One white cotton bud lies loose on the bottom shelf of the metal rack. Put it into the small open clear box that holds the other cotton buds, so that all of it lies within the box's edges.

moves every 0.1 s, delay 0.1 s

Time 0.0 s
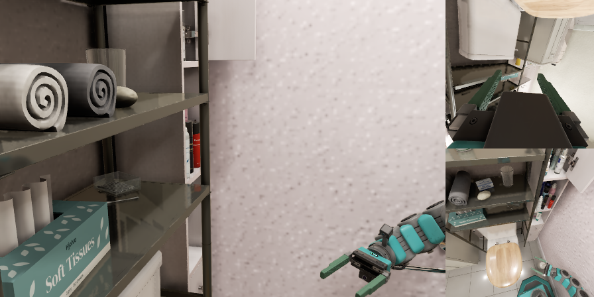C513 R566622458424507435565513425080e654580472

hold
R500497501
R500491501e500492500
R499484500e500484501
R499478500e500479500
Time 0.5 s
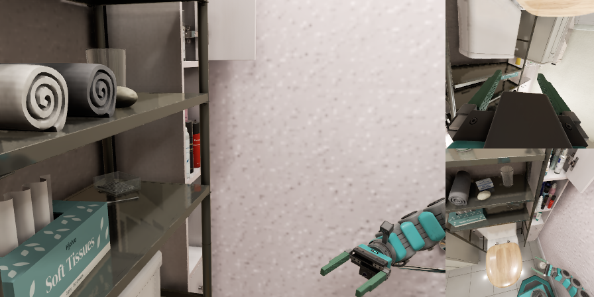C513 R566619458424507435565513425080e654578472

R500475500e500478498
R500477501e500479498
R500480501e500481500
R500482501e500482501
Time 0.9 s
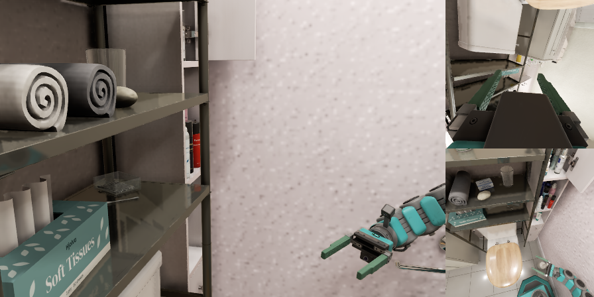C513 R566609458424507435565513425080e654568471

R500482500e500482501
R500482500e500481501
R499482500e500480501
R499485501e499482504
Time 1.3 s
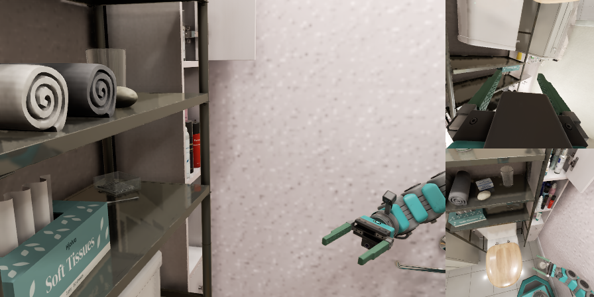C513 R566601458424507435565513425080e654560471

R500492501e499489504
hold
hold
hold
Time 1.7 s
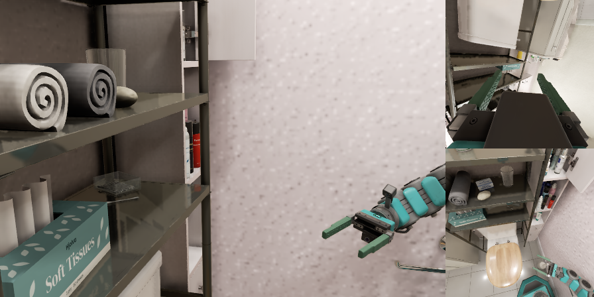C513 R566598458424507435565513425080e654555473

hold
R496497500503500502500
R492495500506501504500
R487492500510501506500
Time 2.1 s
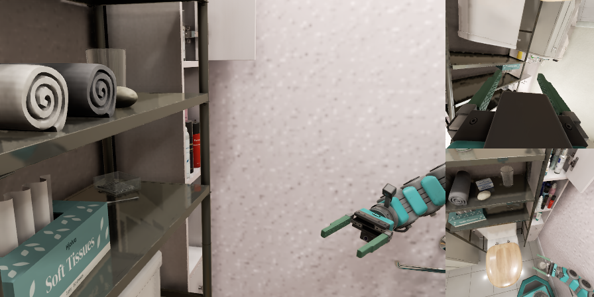C513 R564597458424507436565517426080e654555472

R482489500513501508500
R479488501515501509500
R479487500515501509500
R479487501516502509500
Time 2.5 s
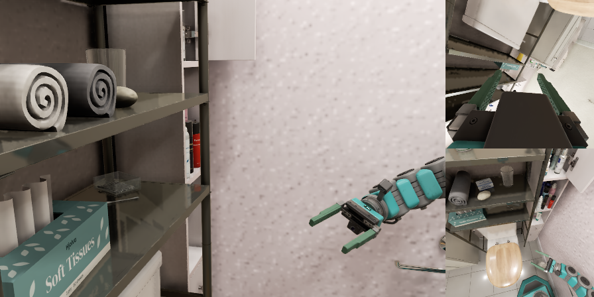C513 R556592458422511438561540431080e654554472

R480488500516501509500
R479488501516501509500
R479487501516501509500
R479488501516501508500
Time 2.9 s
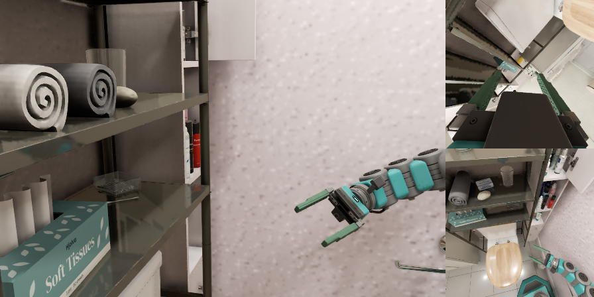C513 R547587458420515442553563444080e653552473

R479488500516500508500e490493497
R478488501516500509500e489493497
R479488500516500508500e490494498
R479489500516500508500e490494498
